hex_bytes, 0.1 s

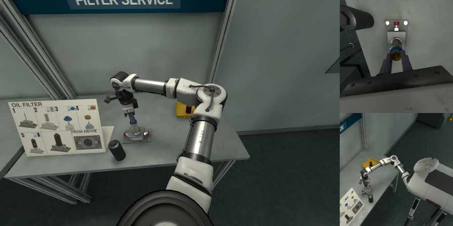R -201 496 464, 0 100 -1, -31 1 95, 24. Base. Head -5 44. Camera 659, 0 70 71, 100 0 0

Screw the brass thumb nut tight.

80080180080B7FEADFFFC800800800800800
